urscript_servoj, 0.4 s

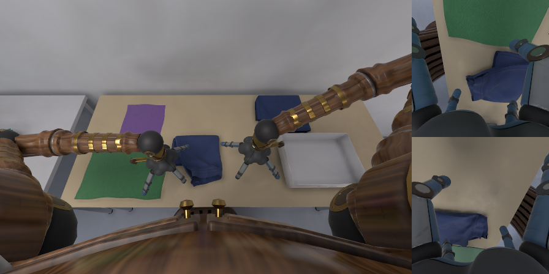R joints 47 95 -138 141 53 -58 -40, 366 -214 944, 0 0 -100, -80 60 0, 171, tips 0 -96 179, 146 0 157, 0 95 179, -144 0 160. L joints 61 69 -128 142 47 -86 -39, 341 169 937, 0 0 -100, 64 77 0, 169, tips 0 94 179, 146 0 157, 0 -95 179, -140 0 163. Torso joints 481. Base. Camera 100 -2 1706, 47 -1 -88, -3 -100 0
servoj([0.8157, 1.6636, -2.4021, 2.4609, 0.9181, -1.0039, -0.6998]) # right
rq_move(32) # right
set_thumb([0.000, -0.096, 0.179]) # right
set_index([0.146, 0.000, 0.157]) # right
set_middle([0.000, 0.095, 0.179]) # right
set_ring([-0.144, 0.000, 0.160]) # right
servoj([1.0604, 1.1992, -2.2272, 2.4852, 0.8280, -1.5082, -0.6885]) # left
rq_move(34) # left
set_thumb([0.000, 0.094, 0.179]) # left
set_index([0.146, 0.000, 0.157]) # left
set_middle([0.000, -0.095, 0.179]) # left
set_ring([-0.140, 0.000, 0.163]) # left
set_torso([0.481])
set_base([0.000, 0.000, 0.0000])

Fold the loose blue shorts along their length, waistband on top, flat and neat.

servoj([0.8328, 1.6811, -2.3817, 2.4322, 0.9684, -0.9813, -0.8110]) # right
rq_move(48) # right
set_thumb([0.000, -0.091, 0.179]) # right
set_index([0.147, 0.000, 0.158]) # right
set_middle([0.000, 0.088, 0.179]) # right
set_ring([-0.146, 0.000, 0.158]) # right
servoj([1.0280, 1.1706, -2.2064, 2.4752, 0.8332, -1.5357, -0.6486]) # left
rq_move(47) # left
set_thumb([0.000, 0.090, 0.179]) # left
set_index([0.146, 0.000, 0.158]) # left
set_middle([0.000, -0.088, 0.179]) # left
set_ring([-0.145, 0.000, 0.157]) # left
set_torso([0.479])
set_base([0.000, 0.000, 0.0001])
